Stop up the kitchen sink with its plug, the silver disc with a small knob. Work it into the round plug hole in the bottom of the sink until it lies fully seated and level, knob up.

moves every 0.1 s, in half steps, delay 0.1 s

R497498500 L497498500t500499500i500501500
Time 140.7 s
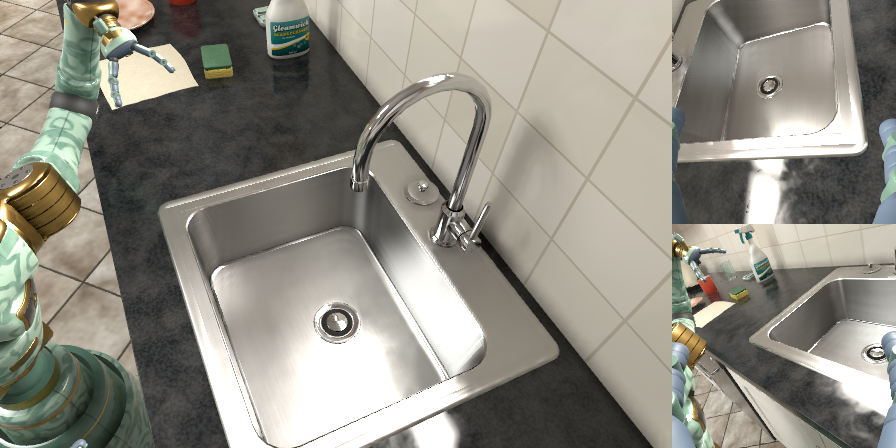C550 R438616288531507595591528468083t500451596i500549597e395668249 L429621421556551435417540460083t500550596i500451597e380657450

L513498500500498500500t500490500i500512500
L537500499498496501500t500488500i500512500
L564502498500492503500t500489500i500511500
L589504497498488504500t500492500i500510500
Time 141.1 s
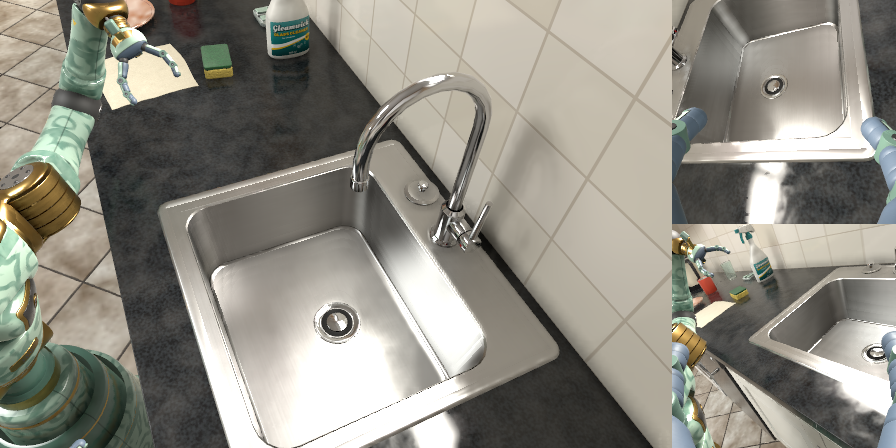C550 R438616288531507595591528468083t500451596i500549597e395668249 L435621421557551436418539458067t500539597i500462597e382656450

L599506497496484505500t500494500i500511500
L602510497498480507500t500495500i500510500
L602514497496476508500t500495500i500504500
L599518497496472508500t500494500i500503500
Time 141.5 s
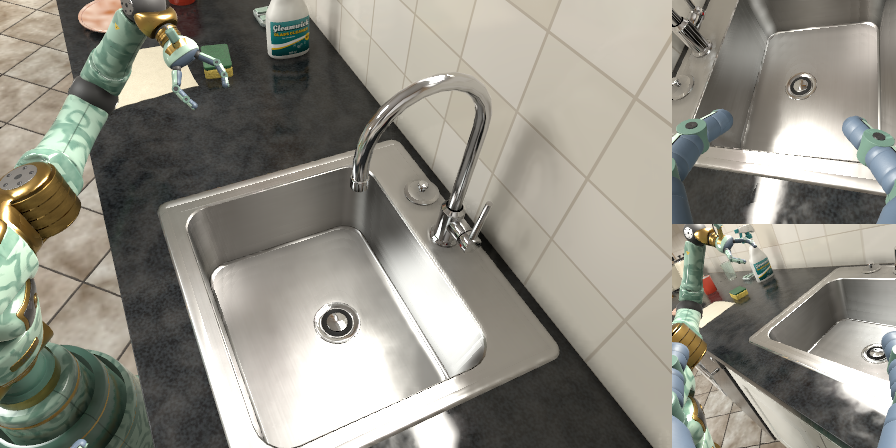C550 R438616288531507595591528468083t500450596i500549597e395668249 L457623421562553443422534447048t500532597i500473597e390650451

L596522496496470508500t500498500i500510498
L593526496495468509500t500482496i500532488
L586528496495466509500t500498500i500499500
L579528497496464508500
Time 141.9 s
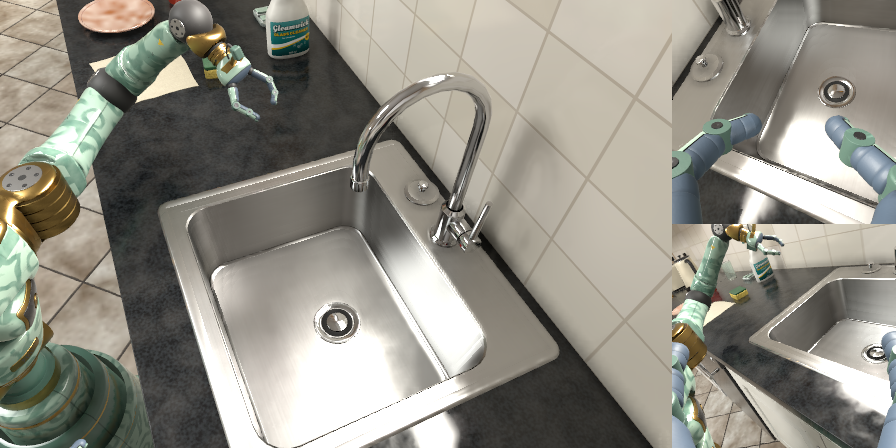C550 R438616288531507595591528468083t500450596i500549597e395668249 L479629420570556456435526429018t500520596i500491593e401646450

L573530496495464506500t500507501
L569530497494464505500
L567528498494464505500
L569528497494464505500
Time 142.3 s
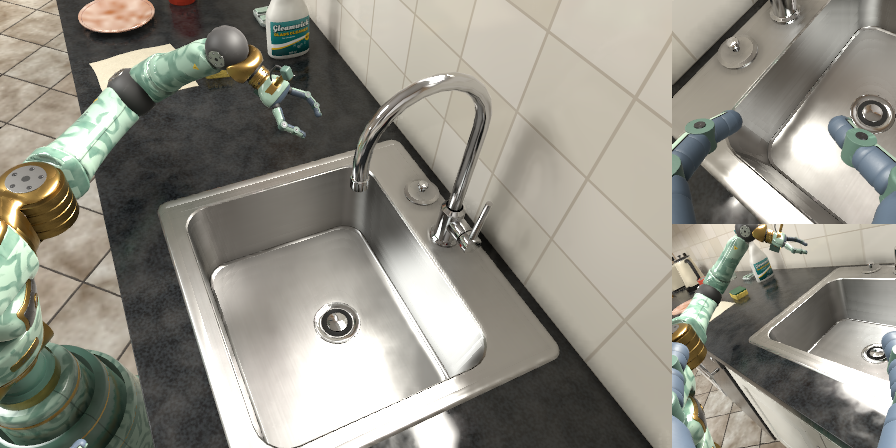C550 R438616288531507595591528468083t500450596i500549597e395668249 L496636420577559474455520413039t500526596i500476597e411645448

L568528496492466503500
L569528497492466503500
L572528497492464503500
L573528496491464502500
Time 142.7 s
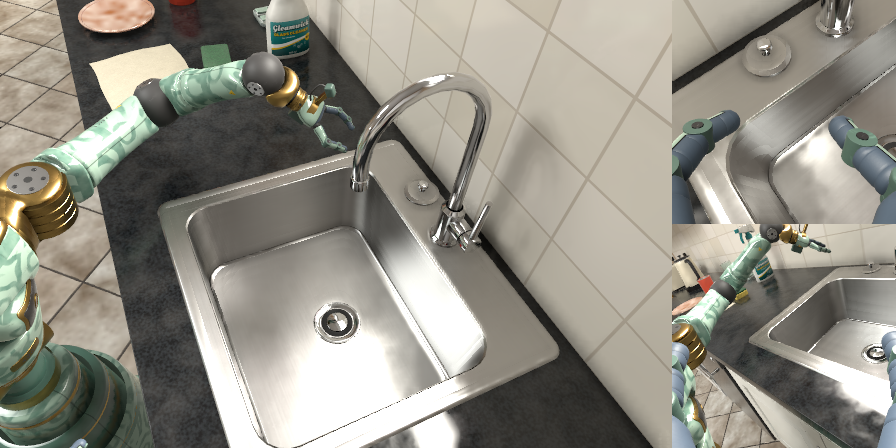C550 R438616288531507595591528468083t500450596i500549597e395668249 L512643420579561492479513403040t500526596i500475597e423646443

L573530496490464500500e564504455
L574532498490466500500e563500448
L570530499490468500500
L563532499490472497500
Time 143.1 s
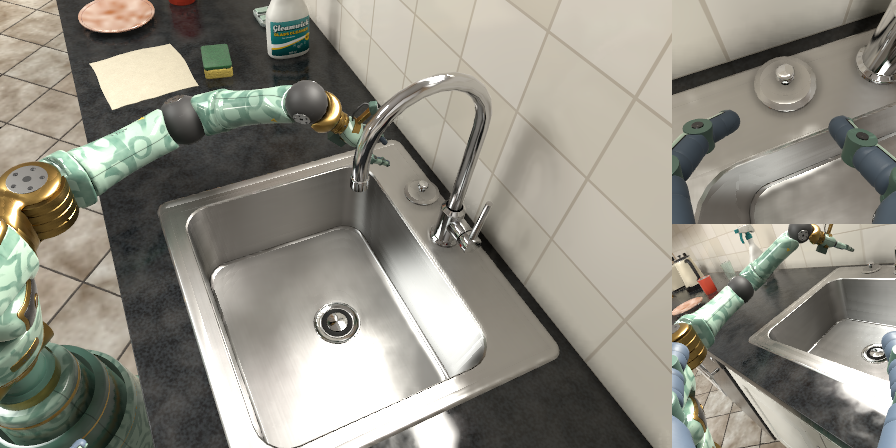C550 R438616288531507595591528468083t500450596i500549597e395668249 L529650419578562508506506400040t500526596i500475597e437647433

L550532499493478498500
L538530500494486499500
L526524500497492500500
L513518500
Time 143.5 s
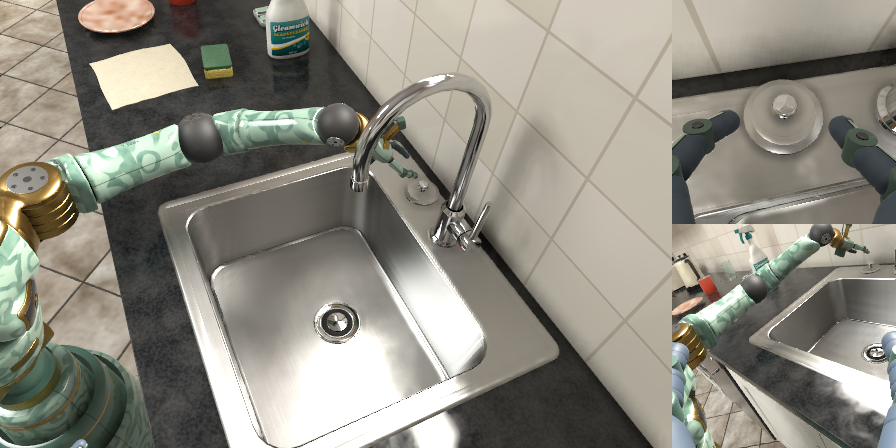C550 R438616288531507595591528468083t500450596i500549597e395668249 L540658419577562516520500402040t500526596i500475597e446648422

L503510500
L498502501
hold
hold
hold
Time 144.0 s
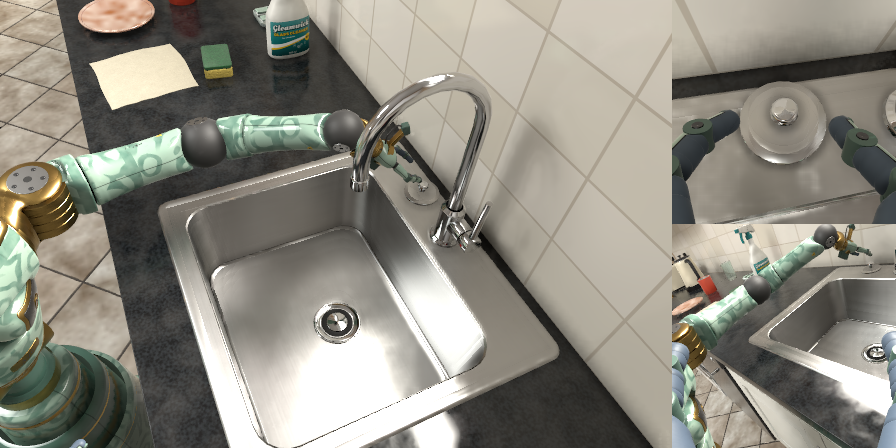C550 R438616288531507595591528468083t500450596i500549597e395668249 L542660420577562517521500402040t500526596i500475597e448649420

hold
L494496499
L494494499
L494496499
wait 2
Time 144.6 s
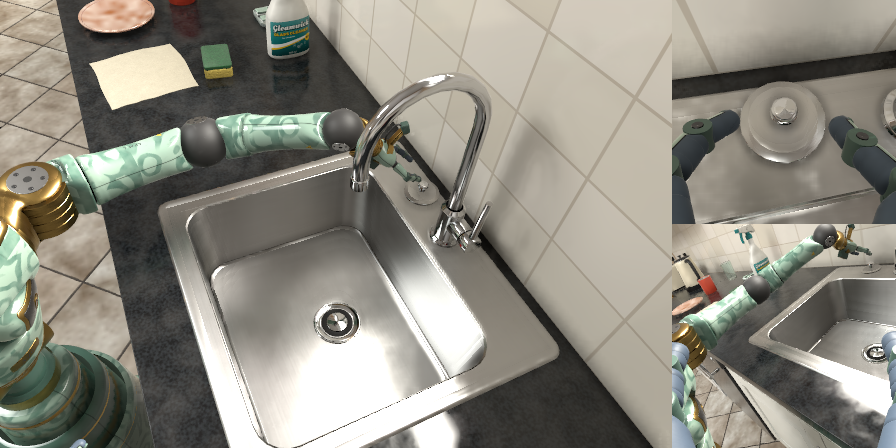C550 R438616288531507595591528468083t500450596i500549597e395668249 L541659420577562517521500402040t500526596i500475597e447649421

hold
L506510501t500497499i500505499
L514524502t500487497i500518495
L517532502t500494500i500508499
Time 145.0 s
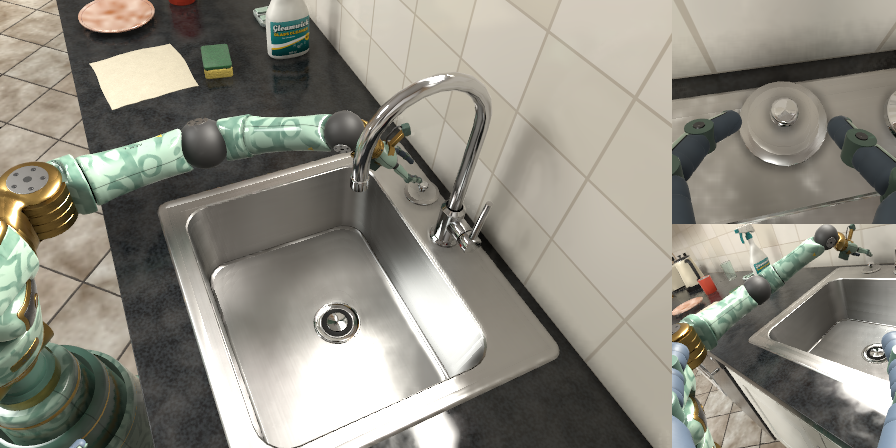C550 R438616288531507595591528468083t500450596i500549597e395668249 L543661420577562517521500402035t500524596i500478596e448649420

L517534502t500487497i500517495
L514530502t500504501i500493502
L508522501
L506514501499500498500t500507502i500489503
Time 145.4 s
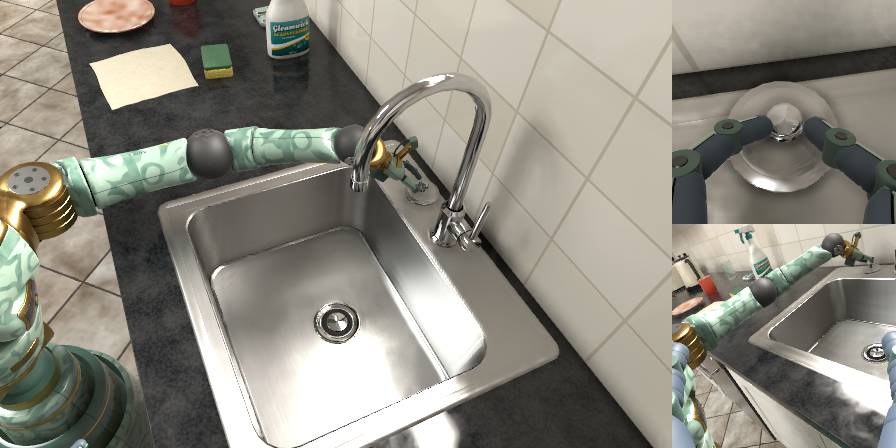C550 R438616288531507595591528468083t500450596i500549597e395668249 L547668420577562517521500402018t500516595i500487595e450651415

L501510502
hold
L496500498
hold
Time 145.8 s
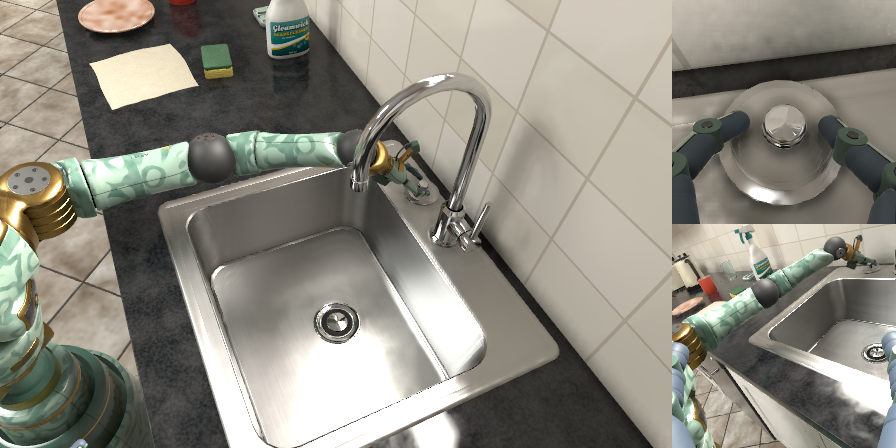C550 R438616288531507595591528468083t500450596i500549597e395668249 L548671421577561516521500402031t500521596i500479597e451652413

R497500500
Lt500494500i500506500
Lt500496499i500504499
Lt500489497i500516495
Lt500495500i500505500
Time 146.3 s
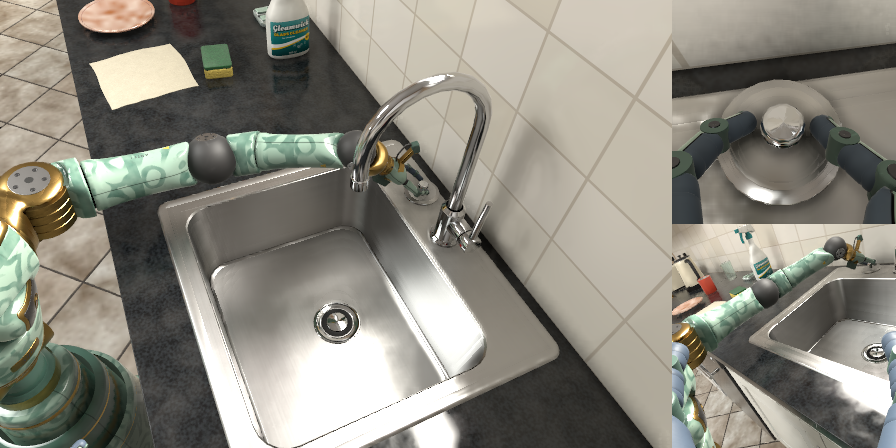C550 R438616288531507595591528468083t500450596i500549597e395668249 L548671420577561516521500402022t500516596i500484596e451652413

Lt500500501i500499501
Lt500492497i500512496
Lt500483491i500525486
Lt500478487i500531479
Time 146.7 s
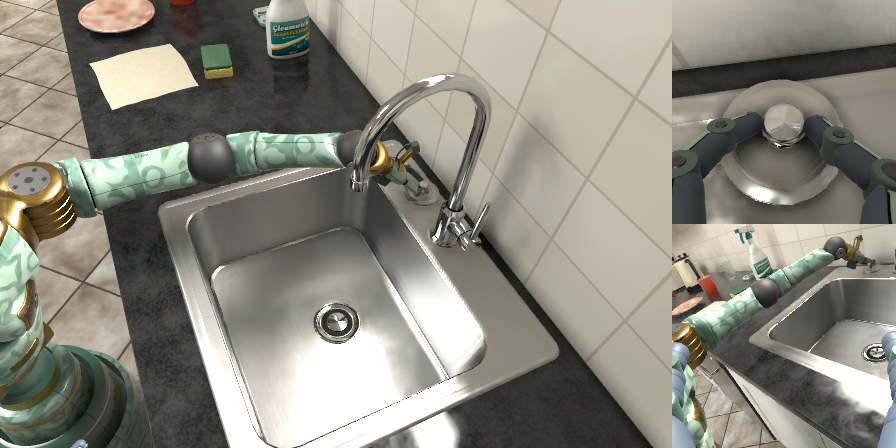C550 R438616288531507595591528468083t500450596i500549597e395668249 L548671421577561516521500402016t500514596i500487596e451652413

Li500529481
Lt500478488i500530480
Lt500479489
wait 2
L495484496
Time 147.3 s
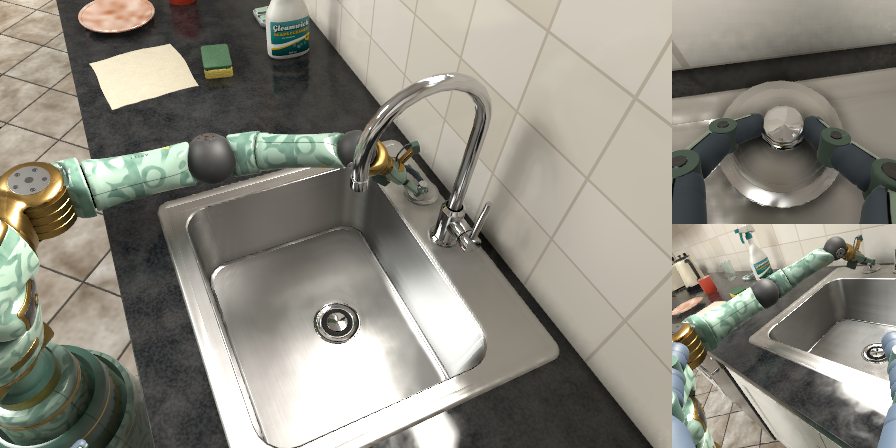C550 R438616288531507595591528468083t500450596i500549597e395668249 L548671421577561516521500402014t500513595i500487595e451652413

L491472492
L479466476500498500500
L464468457500494500500
L451482437500490500500
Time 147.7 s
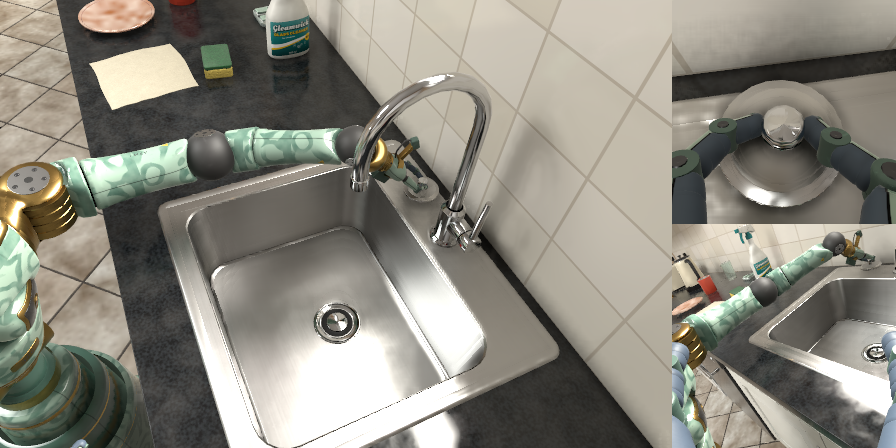C550 R438616288531507595591528468083t500450596i500549597e395668249 L546666418577562517521500402014t500513595i500487595e450650415

L444496425500486500500
L440510420500484500500
L440520420500484500500
L443530423500482500500
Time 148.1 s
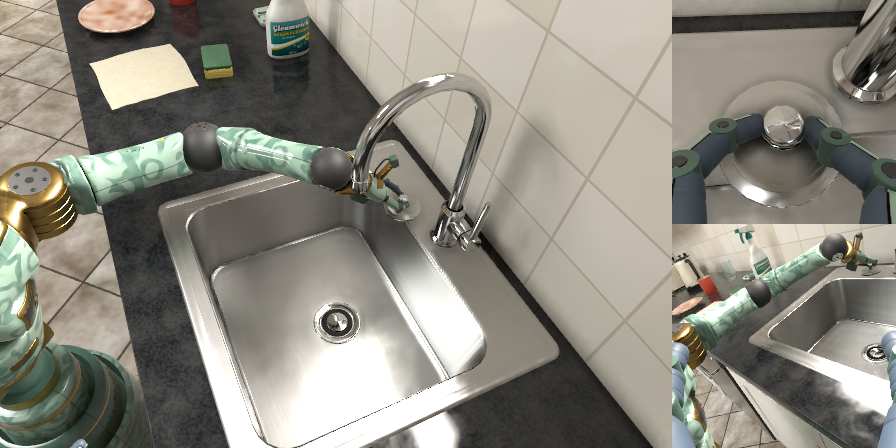C550 R438616288531507595591528468083t500450596i500549597e395668249 L535665403575562524531500405014t500513595i500487595e447652421

L444538425498480501500
L445546429498480501500
L447554435500480500500
L453564443500480500500
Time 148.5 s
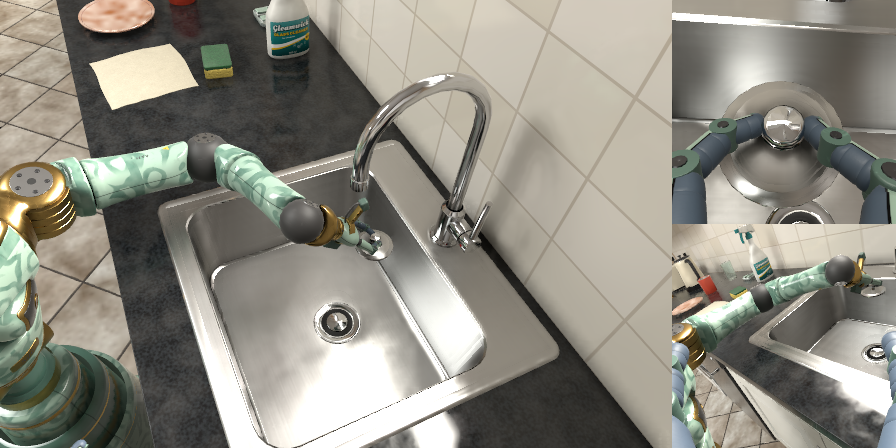C550 R438616288531507595591528468083t500450596i500549597e395668249 L523674387570562535544500410014t500513595i500487595e449656417

L458572449500480500500e515524463
L462582458500480500500e515512463
L468584469500482500500e513508467
L478578482500488500500e511512469
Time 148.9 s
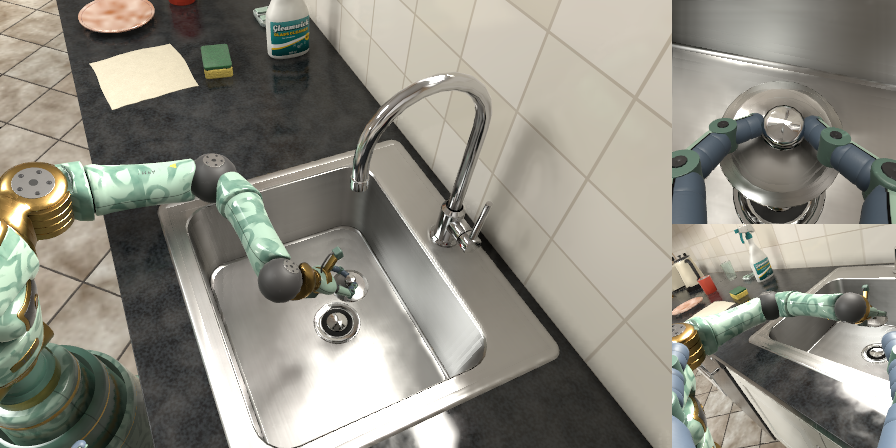C550 R438616288531507595591528468083t500450596i500549597e395668249 L513690376564562545557500418014t500513595i500487595e452661410

L485568491499492498500e504518479
L489554496
L493542498
L497528500
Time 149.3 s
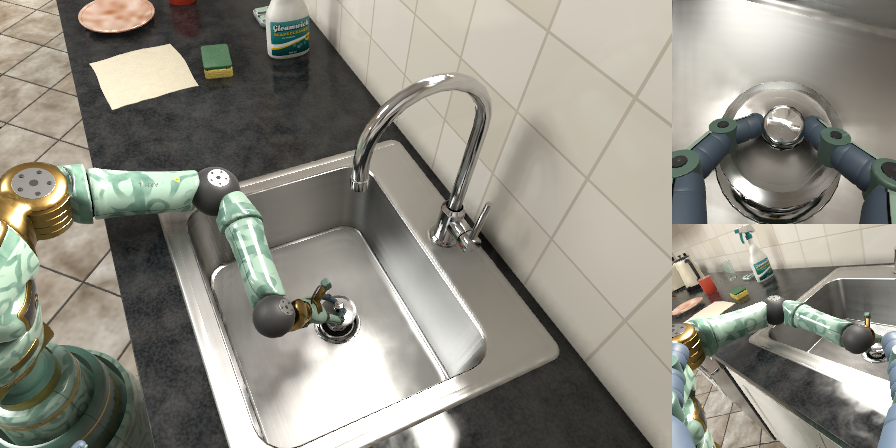C550 R438616288531507595591528468083t500450596i500549597e395668249 L510705373562561549563499422014t500513595i500487595e453665406

L498498501500500500500
hold
hold
hold
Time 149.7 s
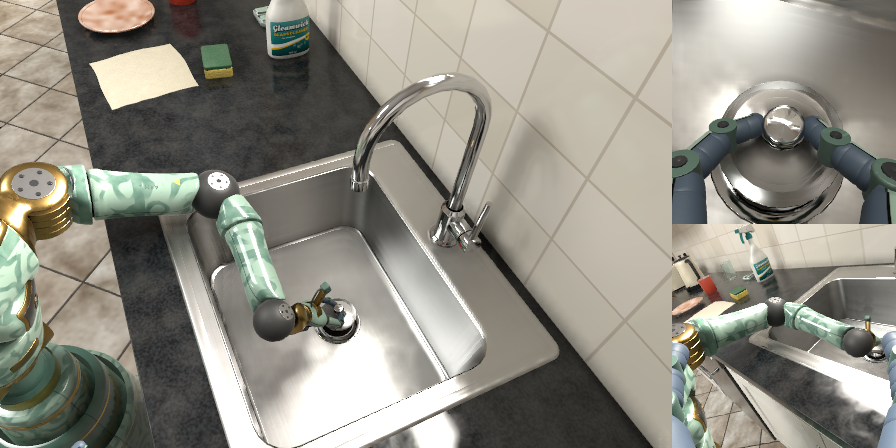C550 R438616288531507595591528468083t500450596i500549597e395669249 L510707373562561549563499422014t500513595i500487595e453665405

hold
L498498501
Le504492495
hold
Le507484492
hold
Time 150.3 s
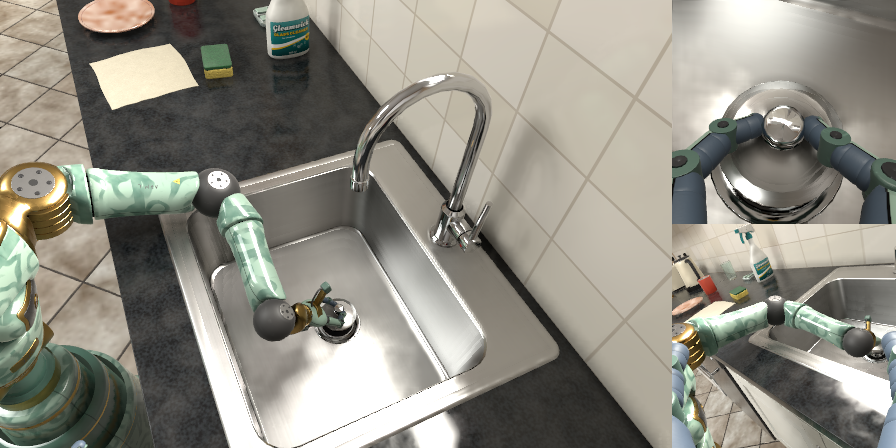C550 R438616288531507595591528468083t500450596i500549597e395668249 L510707373562561549563499422014t500513595i500487595e453664405

hold
hold
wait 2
Le505490494
Le510474487
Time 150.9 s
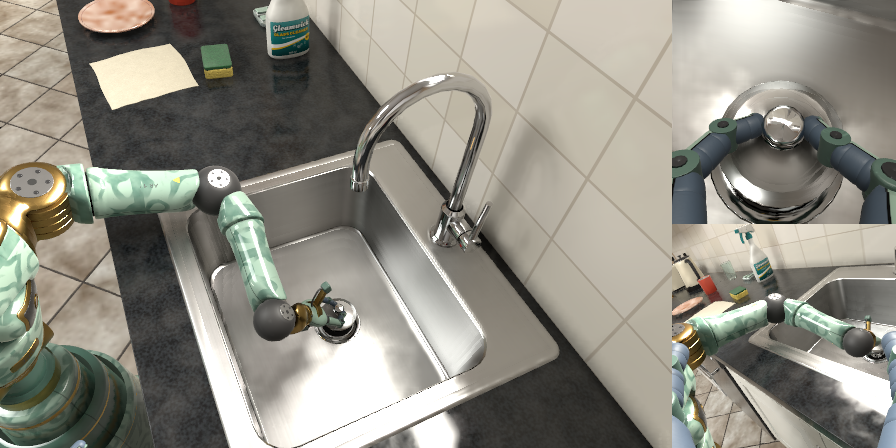C550 R438616288531507595591528468083t500450596i500549597e395668249 L510707373562561549563499422014t500513595i500487595e454662405

L497498500e509468488
Le511464481
Le511462479
Le508466481
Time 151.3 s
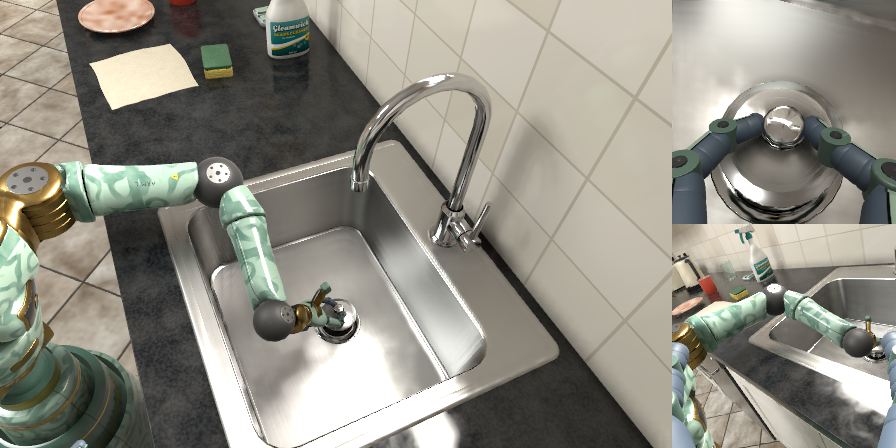C550 R438616288531507595591528468083t500450596i500549597e395668249 L510707373562561549563499422014t500513595i500487595e455655403

Le506478482
hold
L498498501
hold
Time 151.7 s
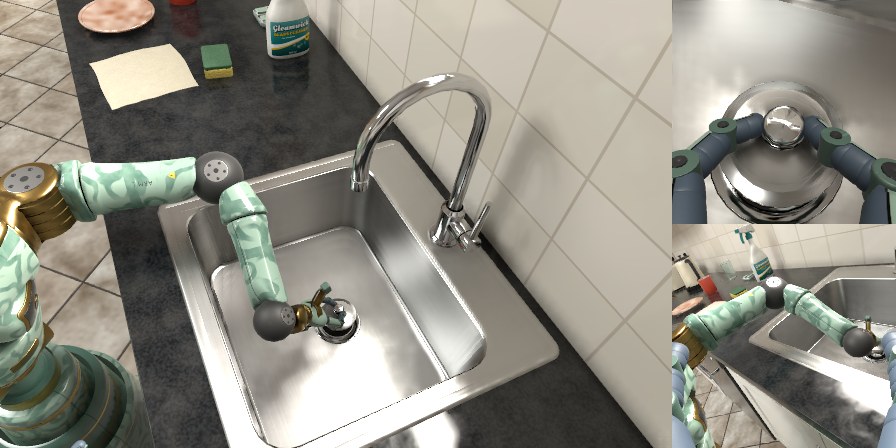C550 R438616288531507595591528468083t500450596i500549597e395669249 L510707373562561549563499422014t500513595i500487595e456650401

hold
L496508501
L496516501
L496520501
L496522501
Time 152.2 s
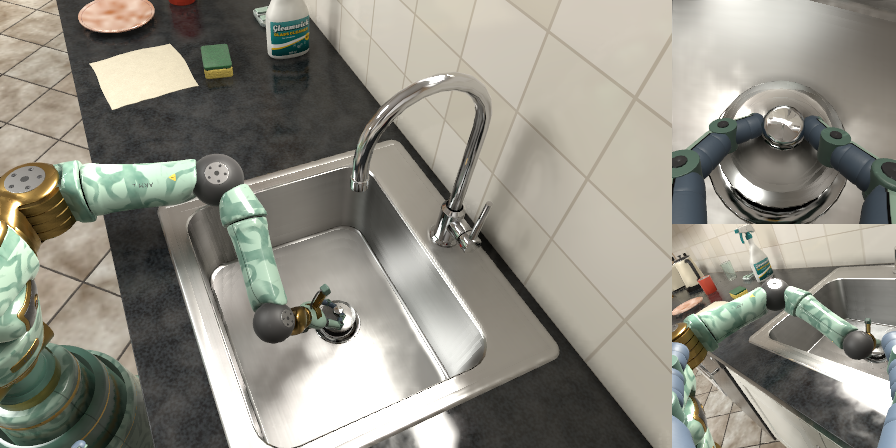C550 R438616288531507595591528468083t500450596i500549597e395668249 L510709373562561549563499422014t500513595i500487595e456651400

L496518501
L498514501
L498510501
L498508501
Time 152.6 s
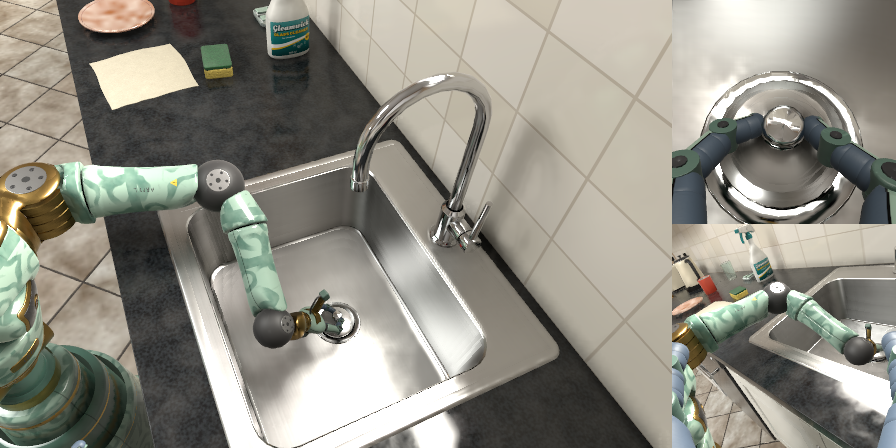C550 R438616288531507595591528468083t500450596i500549597e395668248 L510713373562561549563499422014t500513595i500487595e457653399

hold
hold
R498498501
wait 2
L498502501
hold
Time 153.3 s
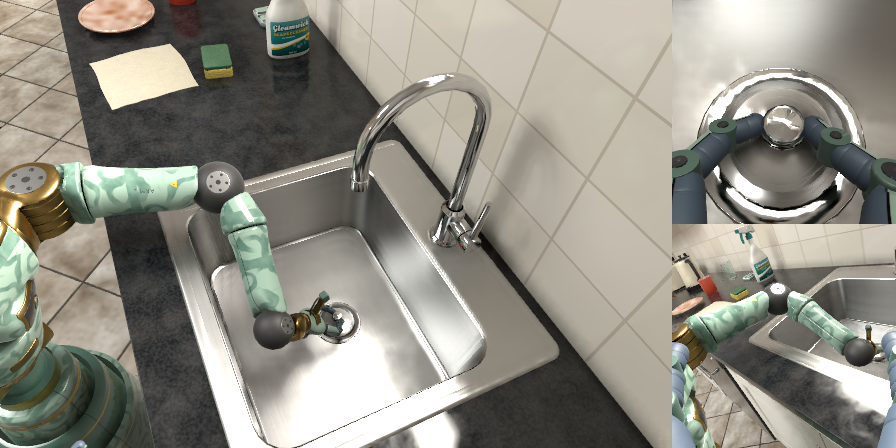C550 R438616288531507595591528468083t500450596i500549597e395668249 L510714373562561549563499422014t500512595i500487595e457654399

hold
hold
L497502500
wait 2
Lt500484492i500524487
L498500501t500494498i500509497
Lt500501500i500499500
L497496502t500503500i500497500
L497492502t500505500i500496500
L498486501t500511501i500490501
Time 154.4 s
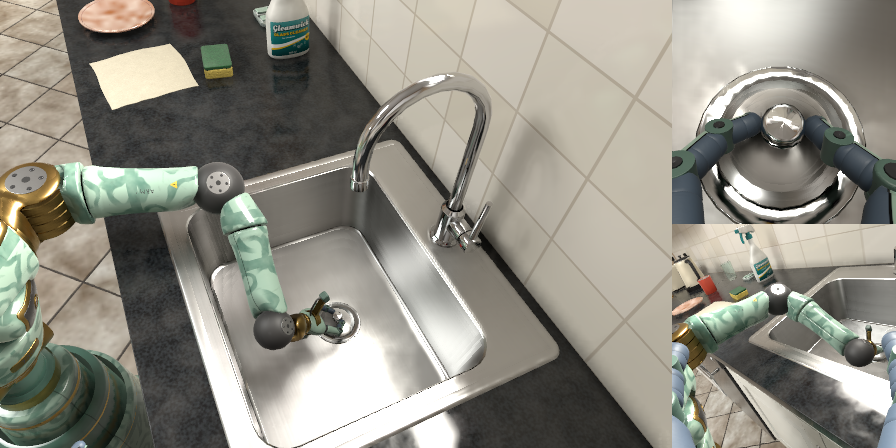C550 R438616288531507595591528468083t500450596i500549597e395668249 L510714373562561549563499422019t500515595i500485596e457654399

L497474500
L496462501
L493446501
L489432499
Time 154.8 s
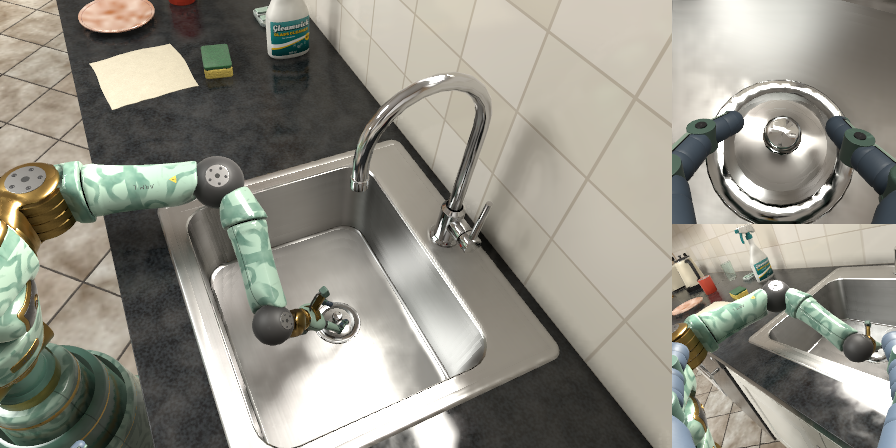C550 R438616288531507595591528468083t500450596i500549597e395668248 L509709373562561549563499422038t500525596i500476597e456651401

L486420498e494454515
L480416498
L476424496
L476438496
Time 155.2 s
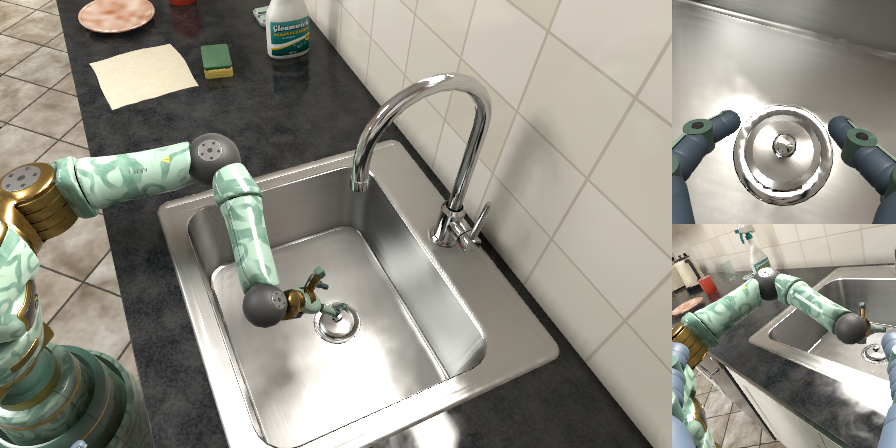C550 R438616288531507595591528468083t500450596i500549597e395668248 L507693372562561549563499422039t500526596i500475597e455642405

L482454499
L486470498
L492484499
hold
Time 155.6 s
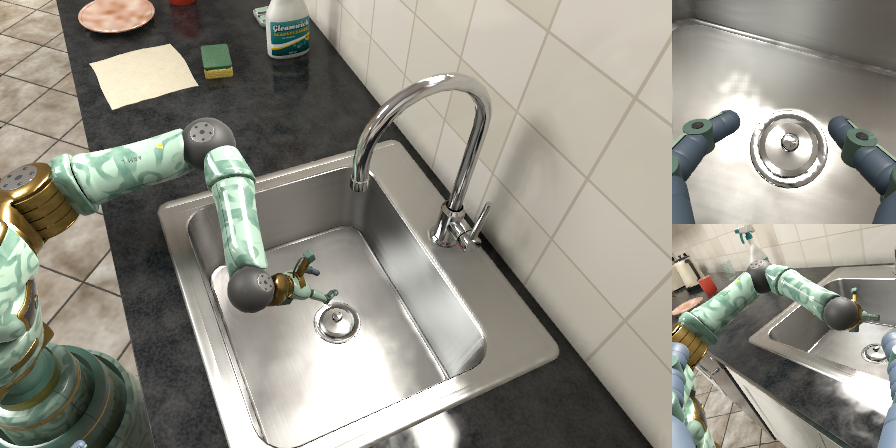C550 R438616288531507595591528468083t500450596i500549597e395668248 L503682372562561549563499422039t500526596i500475597e453638407

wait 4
L498500501
L500500503
hold
hold
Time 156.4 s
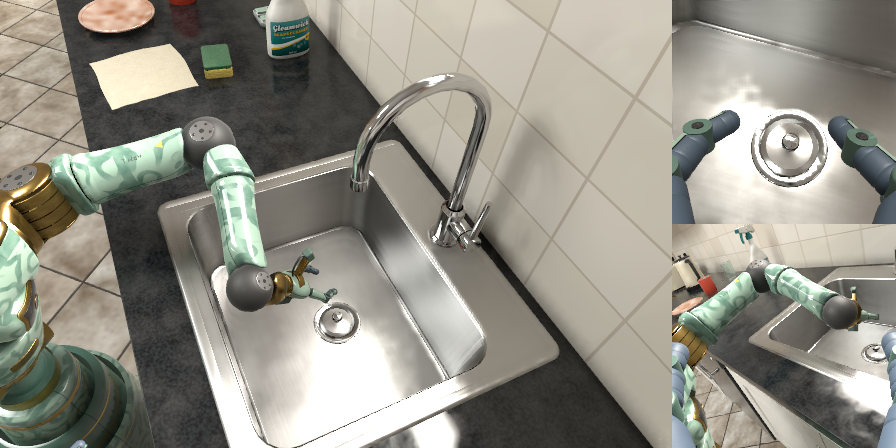C550 R438616288531507595591528468083t500450596i500549597e395668248 L503682372562561549563499422039t500526596i500475597e453638407

hold
hold
hold
hold
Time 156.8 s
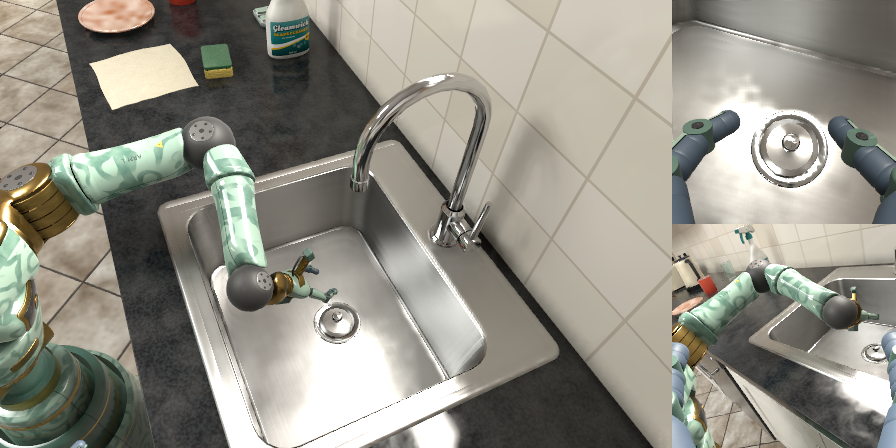C550 R438616288531507595591528468083t500450596i500549597e395668248 L503682372562561549563499422039t500526596i500475597e453638407

hold
hold
hold
hold
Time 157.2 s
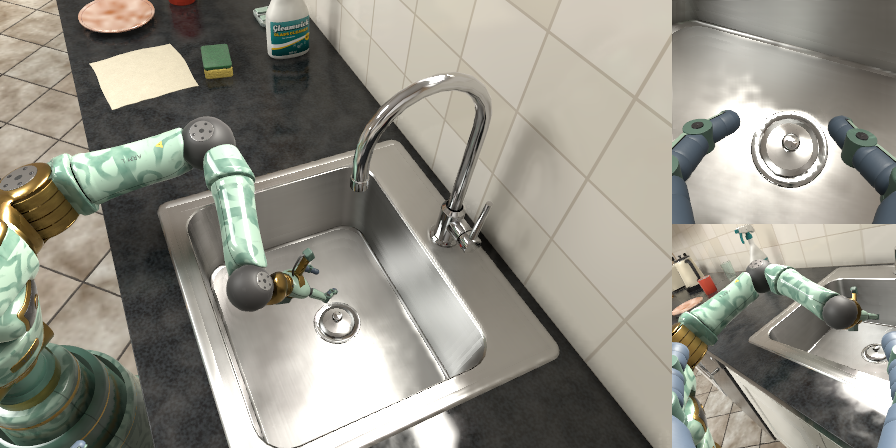C550 R438616288531507595591528468083t500450596i500549597e395668248 L503682372562561549563499422039t500526596i500475597e453638407

done
